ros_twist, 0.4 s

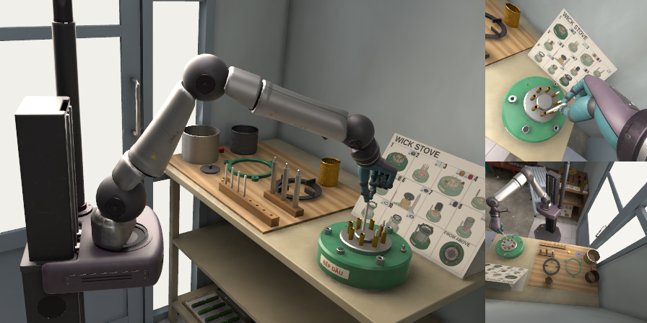R 670 -35 227, 5 3 -100, 85 52 6, 0, tips 15 39 124, 16 55 125, 7 45 62, -10 42 56, -22 42 51. Base. Camera 64 -1126 776, 22 90 -37, 97 -22 6

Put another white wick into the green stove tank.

twist: {linear: {x: 0.000, y: 0.001, z: -0.029}, angular: {x: 0.00, y: 0.00, z: 0.00}}
gripper: {position: 0.000}
thumb: {thumb_x: 0.000, thumb_y: 0.000, thumb_z: 0.000}
index: {index_x: 0.000, index_y: 0.000, index_z: 0.000}
middle: {middle_x: 0.000, middle_y: 0.000, middle_z: 0.000}
ring: {ring_x: 0.000, ring_y: 0.000, ring_z: 0.000}
little: {little_x: 0.000, little_y: 0.000, little_z: 0.000}
cmd_vel: {linear: {x: 0.000, y: 0.000}, angular: {z: 0.000}}
